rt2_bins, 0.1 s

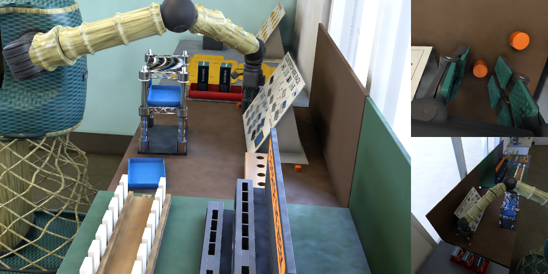R 820 133 23, 0 0 -100, 23 97 0, 40. Base. Camera 747 -2013 753, -4 93 -38, 100 6 5

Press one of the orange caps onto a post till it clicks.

0 128 128 128 128 128 128 255 128 128 128
